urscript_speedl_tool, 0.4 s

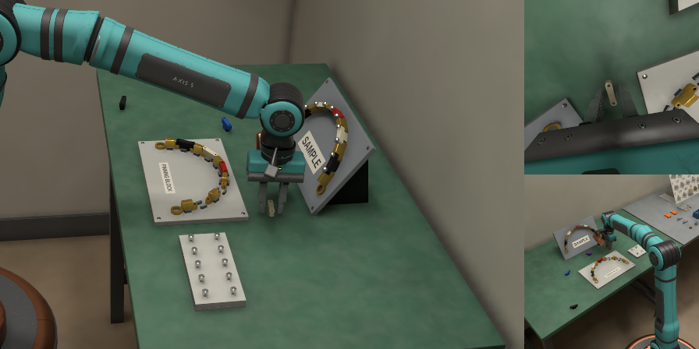R 109 1006 1463, 0 100 0, -100 0 -8, 26. Camera 1027, 5 54 84, 100 -9 0

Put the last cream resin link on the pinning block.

speedl(in_tool([0.000, 0.000, -0.016, 0.00, 0.00, 0.00]), a=5)
rq_move(255)
